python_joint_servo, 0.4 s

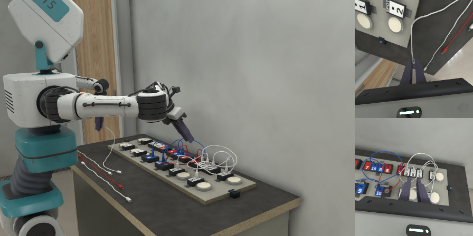R joints 92 55 -90 116 59 -75 65, 554 -234 180, 58 -1 -82, 0 -100 2, 18. L joints 105 63 -110 119 77 -100 -8, 403 385 137, 4 42 -91, -88 -41 -23, 10. Torso joints 356. Base. Camera -234 -1322 554, 55 81 -21, 82 -56 -3
right.servo_j([1.605, 0.962, -1.577, 2.032, 1.037, -1.312, 1.139])
right.gripper.move(0.018)
left.servo_j([1.840, 1.098, -1.917, 2.080, 1.342, -1.747, -0.137])
left.gripper.move(0.010)
torso.move(0.356)
base.move(0.000, 0.000, 0.000)

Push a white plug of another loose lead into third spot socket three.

left.servo_j([1.807, 1.047, -1.800, 2.048, 1.429, -1.611, 0.080])
left.gripper.move(0.000)
